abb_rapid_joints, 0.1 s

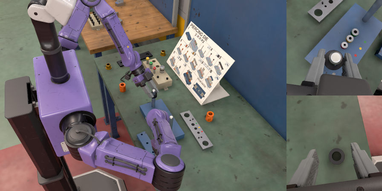R joints 94 48 63 123 -67 -126 30, 388 -265 63, 4 -56 -83, -100 -6 0, 60. L joints 143 25 16 129 -63 10 -4, 458 94 134, 36 -56 -75, -83 -55 0, 34. Torso joints 811. Base. Camera 91 -775 1077, 24 66 -71, 94 -34 -1
T_ROB_R: MoveAbsJ [93.5,47.6,62.7,123.3,-66.6,-126.4,29.9], vmax, fine, tool0;
T_ROB_R: g_MoveTo 59.8;
T_ROB_L: MoveAbsJ [142.9,24.7,16.4,129.3,-63.1,9.5,-3.8], vmax, fine, tool0;
T_ROB_L: g_MoveTo 34.2;
Set_torso [810.9];
Set_base [0.0,0.0,0.0];

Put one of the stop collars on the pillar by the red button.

T_ROB_R: MoveAbsJ [93.6,47.5,62.6,123.3,-66.5,-126.4,30.0], vmax, fine, tool0;
T_ROB_L: MoveAbsJ [134.9,16.1,12.9,126.3,-61.1,21.7,-10.9], vmax, fine, tool0;
T_ROB_L: g_MoveTo 24.2;
